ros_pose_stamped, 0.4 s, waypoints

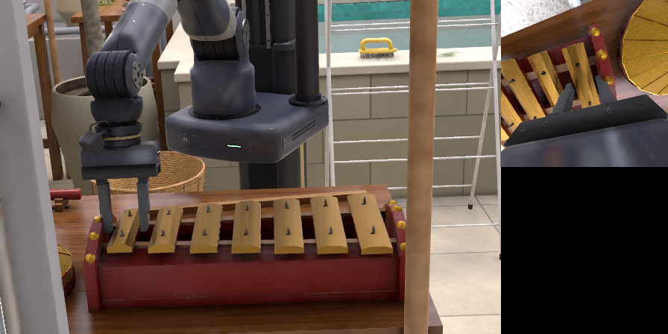R 681 182 101, 14 8 -99, 45 -89 -1, 43. Base. Camera 1581 895 585, -83 -45 -34, -47 88 -5
pose: {position: {x: 0.6812, y: 0.1818, z: 0.1012}, orientation: {x: -0.969, y: -0.232, z: -0.079, w: 0.023}}
gripper: {position: 0.0435}
base: {forward: 0.0000, left: 0.0000, turn_left: 0.000}

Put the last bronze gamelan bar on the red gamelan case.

pose: {position: {x: 0.6587, y: 0.1701, z: 0.1639}, orientation: {x: -0.969, y: -0.232, z: -0.079, w: 0.022}}
gripper: {position: 0.0820}
